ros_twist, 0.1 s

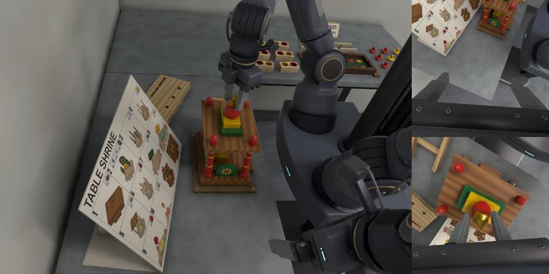R 366 -20 1057, 0 0 -100, -54 84 0, 37. L 314 402 1145, 17 -50 -85, -95 -32 0, 110. Base. Camera 532 621 1587, -11 -69 -72, -99 6 10

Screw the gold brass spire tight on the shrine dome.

right_twist: {linear: {x: -0.001, y: 0.001, z: 0.006}, angular: {x: -0.01, y: 0.01, z: -0.04}}
right_gripper: {position: 0.000}
left_twist: {linear: {x: 0.000, y: 0.000, z: 0.000}, angular: {x: 0.00, y: 0.00, z: 0.00}}
left_gripper: {position: 0.110}
cmd_vel: {linear: {x: 0.000, y: 0.000}, angular: {z: 0.00}}
